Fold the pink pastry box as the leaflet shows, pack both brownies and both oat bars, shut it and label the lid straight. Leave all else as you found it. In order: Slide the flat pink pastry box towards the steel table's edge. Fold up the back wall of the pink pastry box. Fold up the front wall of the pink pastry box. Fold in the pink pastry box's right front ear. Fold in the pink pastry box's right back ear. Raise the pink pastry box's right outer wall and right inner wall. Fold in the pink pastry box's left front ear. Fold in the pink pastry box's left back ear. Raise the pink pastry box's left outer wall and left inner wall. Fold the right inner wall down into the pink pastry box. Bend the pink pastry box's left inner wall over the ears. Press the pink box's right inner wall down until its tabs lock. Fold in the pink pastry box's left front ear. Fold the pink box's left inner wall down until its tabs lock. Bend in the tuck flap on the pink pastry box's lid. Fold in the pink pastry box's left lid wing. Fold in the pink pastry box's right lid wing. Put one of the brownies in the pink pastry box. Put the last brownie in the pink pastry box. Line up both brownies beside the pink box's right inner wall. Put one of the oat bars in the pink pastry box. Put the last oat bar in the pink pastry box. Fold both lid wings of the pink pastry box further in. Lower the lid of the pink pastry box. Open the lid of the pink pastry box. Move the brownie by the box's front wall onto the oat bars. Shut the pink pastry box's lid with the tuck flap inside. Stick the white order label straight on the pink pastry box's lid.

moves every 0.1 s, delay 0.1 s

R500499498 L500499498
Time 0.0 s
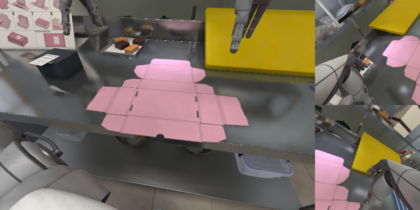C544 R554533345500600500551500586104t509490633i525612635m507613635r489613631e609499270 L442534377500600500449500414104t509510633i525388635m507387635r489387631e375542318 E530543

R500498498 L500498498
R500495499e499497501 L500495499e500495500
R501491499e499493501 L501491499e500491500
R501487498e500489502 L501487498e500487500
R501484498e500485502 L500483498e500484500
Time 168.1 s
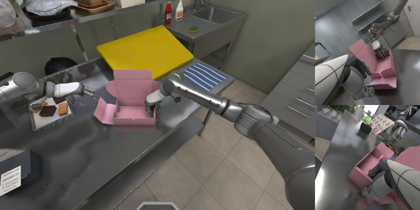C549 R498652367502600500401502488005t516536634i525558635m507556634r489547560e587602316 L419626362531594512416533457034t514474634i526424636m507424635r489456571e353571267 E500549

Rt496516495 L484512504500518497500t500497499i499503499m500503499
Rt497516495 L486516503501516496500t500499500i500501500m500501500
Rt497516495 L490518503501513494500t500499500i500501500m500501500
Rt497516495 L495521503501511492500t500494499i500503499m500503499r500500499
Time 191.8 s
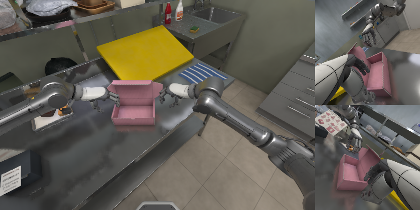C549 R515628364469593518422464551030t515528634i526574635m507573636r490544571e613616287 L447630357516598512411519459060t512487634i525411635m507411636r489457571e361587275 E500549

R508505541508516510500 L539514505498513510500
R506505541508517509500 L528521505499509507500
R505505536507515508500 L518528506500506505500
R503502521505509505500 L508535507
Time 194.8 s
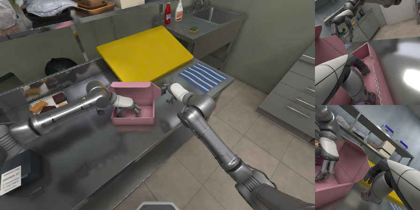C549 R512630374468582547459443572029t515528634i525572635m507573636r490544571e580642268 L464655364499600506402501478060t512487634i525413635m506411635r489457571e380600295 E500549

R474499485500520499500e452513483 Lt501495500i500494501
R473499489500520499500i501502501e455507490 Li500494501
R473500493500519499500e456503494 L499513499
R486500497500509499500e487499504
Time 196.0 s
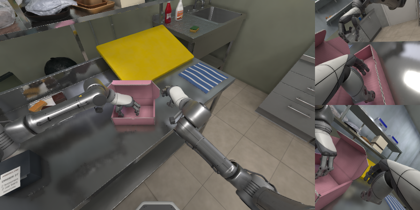C549 R516628369476585547466447578030t515528634i526574636m507573636r490544571e592638268 L464645362504600504404505473060t513485634i525407636m506411635r489457571e377596292 E500549

R513489481492488494500 L483455484499490490500
R512490483491488494500 L469465483500490493500
R511491484491487494500 L456475482500491496500i500501500
R511491484491487494500 L449482483500491497500
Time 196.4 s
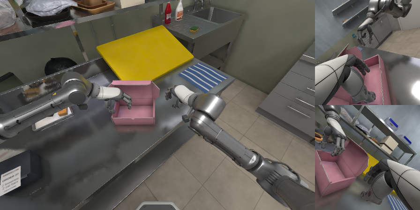C549 R520625362476591535450458576029t515528634i525573636m507573636r490544571e604630274 L455631357513599505409514461060t512487634i526410636m506411635r489457571e368591284 E500549

R511491483491487494500 L447485485500492498500
R512490483491487494500 L446489491500493500500
R512490484491488494500 L445493500499495501500
R509493489494491495500 L444495508498495502500
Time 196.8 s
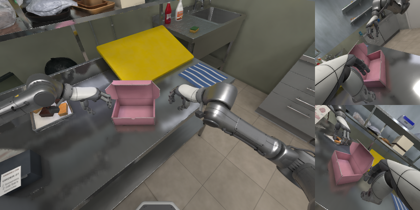C549 R525622354480596518432474569029t515528634i525573636m507573636r490544571e620614283 L431626353514599507414516451060t512487634i526411636m506411635r489457571e354576266 E500549

R505497495 L444496511498495502500
L460497507
L482499502
L498499499
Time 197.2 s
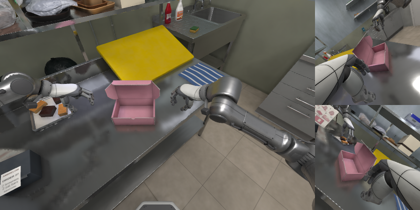C549 R527621353482597515429477566029t515528634i525573636m507573636r490544571e622610283 L414625356513599506417514447060t512487634i526411636m506411635r489457571e351571262 E500549

hold
hold
hold
hold
R501499497 L500499498
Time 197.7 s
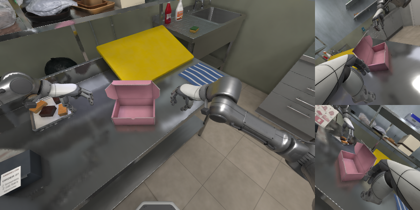C549 R527621353482597515429477566029t515528634i525573636m507573636r490544571e622610283 L414625356512599506416513447060t512487634i526411636m506411635r489457571e351571262 E500549

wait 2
R501500499
hold
Lm500501500
Lt499504500i498496500m500508497
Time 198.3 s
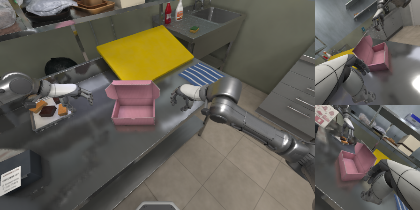C549 R527621352482597515429477566029t515528634i525573636m507573636r490544571e622611283 L414625356512599506416513447060t512487634i526411636m506411635r489457571e351571262 E500549

Lt498511501i495487501m499527484
Lt497518500i494482500m499538464
Lt497518498i493485498m500528457
Li495491498m501513465
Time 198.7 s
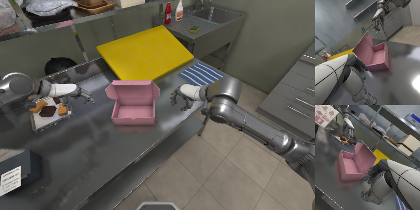C549 R527621352482597515429477566029t515528634i525573636m507573636r490544571e622611283 L414625356512599506416513447064t510499635i521397637m505440616r489457571e351571262 E500549

Lm501503483
Lm501501493
Lt500501500
hold
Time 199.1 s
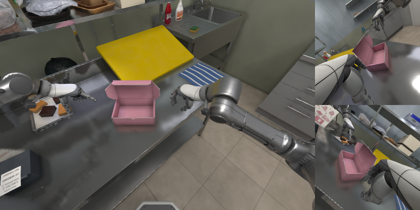C549 R527621352482597515429477566029t515528634i525573636m507573636r490544571e622611283 L414625356512599506416513447073t509510633i516388634m507453581r489457571e351571262 E500549

L492501501502501502500t501494501i500507501
L472506505506505504500t502490501i500510501
L454510509509509506500t502489500i500511500
L447512510509510507500t502490500i500510500
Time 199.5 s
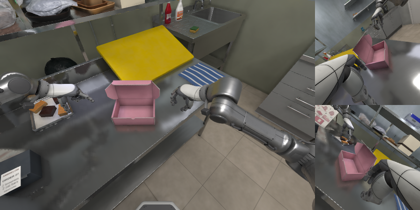C549 R527621352482597515429477566029t515528634i525573636m507573636r490544571e622611283 L409626357510599509415513450063t510504634i516395635m507453580r489457571e351571261 E500549

L448512510509510507500t501495500i500505500
L448513510510510507500t501496500i500505500
L449513510510510507500t500497500i500504500
L448512510510510508500t501488500i501513500m500500498r500500498
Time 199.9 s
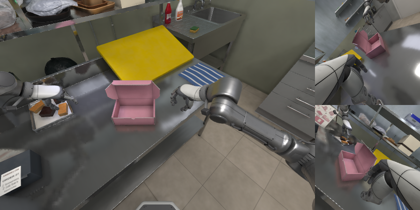C549 R527621352482597515429477566029t515528634i525573636m507573636r490544571e622611283 L387631363503598522407511464050t511495634i516405635m507453580r489457571e351574259 E500549

L448512510510510508500t500498500i499500500m499500500r501500500
L448512511510509508500i500496500m500500501r500500501e507510516
L448513511510509508500m500500501r500500501e508508521
L447511511510510508500i500498500
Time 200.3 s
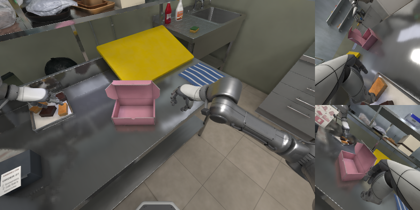C549 R527621352482597515429477566029t515528634i525573636m507573636r490544571e622611283 L365637368499594535402507479043t512490634i516408635m506453580r490457571e354579263 E500549

L458510508508508507500
L478505504504504504500
hold
L501497499
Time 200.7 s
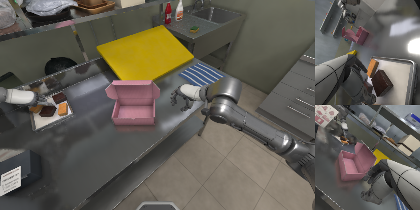C549 R527621352482597515429477567029t515528634i525573636m507573636r490544571e623611283 L348642372497589546400501490046t512492634i516406635m507453580r489457571e357581270 E500549

hold
L501498499500500501500
L501500499
L501507498
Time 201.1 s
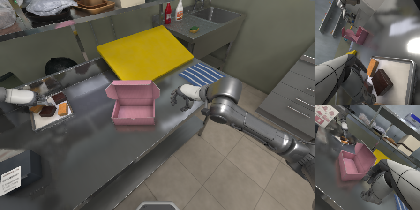C549 R527621352482597515429477566029t515528634i525573636m507573636r490544571e623611283 L348641372496589546400500490046t512492634i516406635m507453580r489457571e357581271 E500549

L501514496500501500500
L501517497
L501515498
L501514499
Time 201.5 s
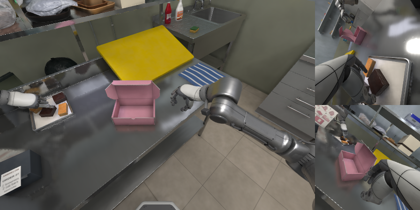C549 R527621352482597515429477566029t515528634i525573636m507573636r490544571e623611283 L348646371496589546400500491046t512492634i516406635m507453580r489457571e358584271 E500549

L501513499
L501508499
hold
hold
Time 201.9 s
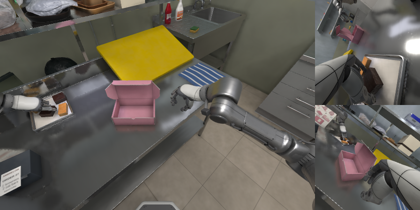C549 R527621352482597515429477566029t515528634i525573636m507573636r490544571e623611283 L348652371496589546400500491046t512492634i516406635m507453580r489457571e360587273 E500549

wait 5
Lt500498500i500503500
Lt501496500i500505500
Li500505500
Lt500497500i500505500
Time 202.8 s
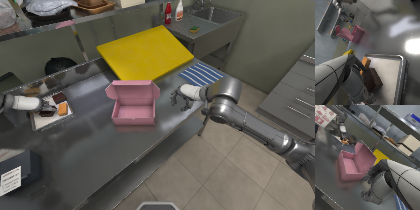C549 R527621352482597515429477566029t515528634i525573636m507573636r490544571e623611283 L348652371496589545400500491041t512489634i516410635m507453580r489457571e360587273 E500549

Lt500497500i500501500
Li500503500m500500499r500500499
Lt500497500i501504500m500500497r500500497
Lt500497500m500500496r500500497
Lt500497500i500504500r500500497
Lm500500497r500499497
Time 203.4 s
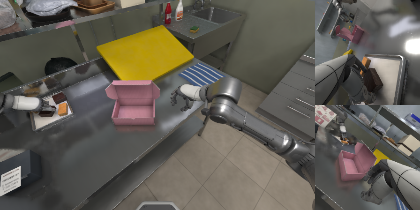C549 R527621352482597515429477566029t515528634i525573636m507573636r490544571e623611283 L348652371496589545400500491040t512488634i517412635m507453577r489457569e360587273 E500549

Lt500496500
Lt500496500m500500498
hold
L502498499
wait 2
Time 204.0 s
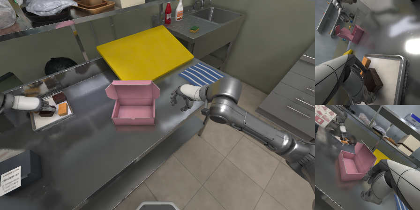C549 R527621352482597515429477566029t515528634i525573636m507573636r490544571e623611283 L348652371496589545400500491039t512488634i516412636m507453574r489456566e360587273 E500549

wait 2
L501495498
L501489498
L501482499
L502474499
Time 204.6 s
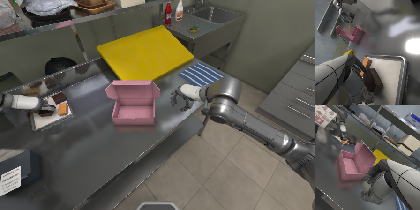C549 R527621352482597515429477566029t515528634i525573636m507573636r490544571e623611283 L348650371496589545400500491039t512488634i516412636m507453574r489456566e359586272 E500549

L508470499
L519474497e492488489
L533481496e492492485
L547487495500501500500e493495485
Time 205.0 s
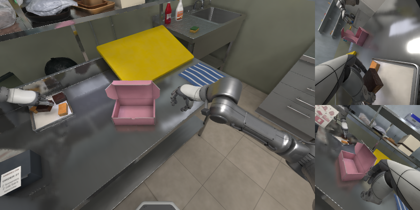C549 R527621352482597515429477567029t515528634i525573636m507573636r490544571e623611283 L353640371496589545400500491039t512488634i516412636m507453574r489456566e356582268 E500549

L555490496e495498488
L558492496501502499500e497498492
L558493496
L557492495500502499500
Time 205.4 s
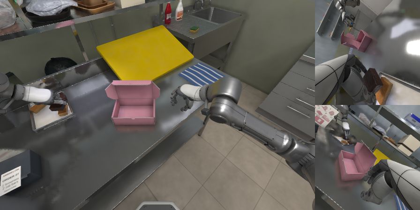C549 R527621352482597515429477566029t515528634i525573636m507573636r490544571e622611283 L375636369496589546400499493039t512488634i516412636m507453574r489456566e353579262 E500549

L557492495
L558492496
L558492496501501499500
L559492495501502500500
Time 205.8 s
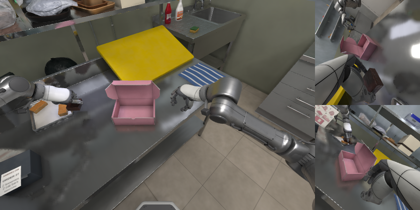C549 R527621352482597515429477567029t515528634i525573636m507573636r490544571e622611283 L401633368497589546400500494039t512488634i516412636m507453574r489456566e354580263 E500549

L559493493
L558493491500502499500
L556494489
L554495487
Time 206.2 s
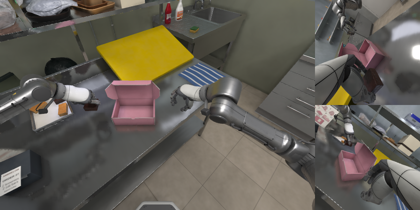C549 R527621352482597515429477567029t515528634i525573636m507573636r490544571e622611283 L424631365498589546400500496039t512488634i516412636m507453574r489456566e357585268 E500549

L553497486500501500500
L551497488500502500500
L550499493
L549501499501501499500
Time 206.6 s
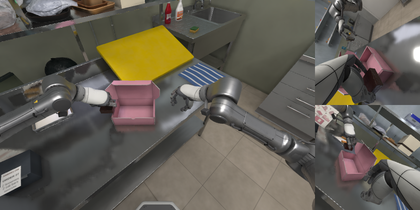C549 R527621352482597515429477566029t515528634i525573636m507573636r490544571e622611283 L445631360498589545400499498039t512488634i516412636m507453574r489456566e363593275 E500549

L548502502501501499500
L546502504
L545502505500501500500
L545503506
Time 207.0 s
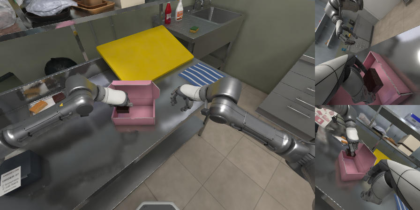C549 R527621352482597515429477567029t515528634i525573636m507573636r490544571e622611283 L464632362499589546400500499039t512488634i516412636m507453574r489456566e375602285 E500549

L546503506
L545503505
L537501504
L519500501
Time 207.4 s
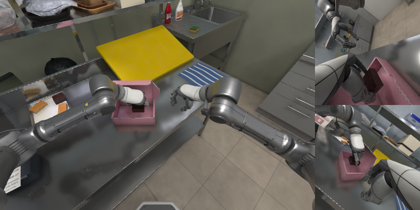C549 R527621352482597515429477567029t515528634i525573636m507573636r490544571e622611283 L482634364499589545400500499039t512488634i516412636m507453574r489456566e388608295 E500549

L505499499
hold
R499499499
hold
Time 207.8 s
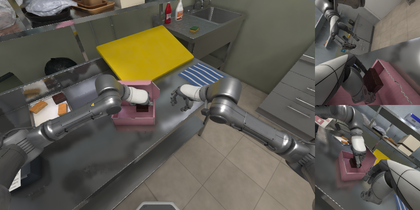C549 R527621352482597515429477566029t515528634i525573636m507573636r490544571e622611283 L483634365499589546400500499039t512488634i516412636m507453574r489456566e390608295 E500549

hold
L499500500t499497500
Lt499497500
Lt499496500
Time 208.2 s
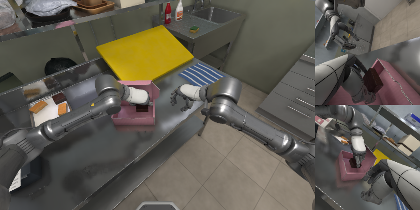C549 R527621352482597515429477567029t515528634i525573636m507573636r490544571e622611283 L483634365500589546400500499039t512488634i516412636m507453574r489456566e389608295 E500549

Lt499496500
Lt499496500
L500499500t499497500i500504500
L500502510t499497500
L500505521t499497500e509499510
